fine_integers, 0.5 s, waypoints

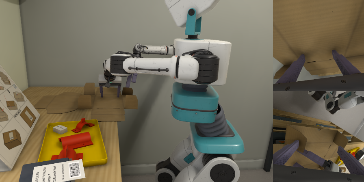R 381 -268 892, 8 61 -79, -40 74 54, 128. L 505 -254 819, 15 -57 -81, 97 25 0, 90. Base. Camera 181 967 1201, 12 -96 -27, -99 -14 3
38064,-26757,89177,-5383,27350,9166,12800,50451,-25365,81940,15877,20515,-5172,8987,0,0,0

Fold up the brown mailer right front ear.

39470,-32272,89332,-13177,25952,6929,12800,50460,-25305,80350,15900,20690,-4986,9032,-1,-5,-4
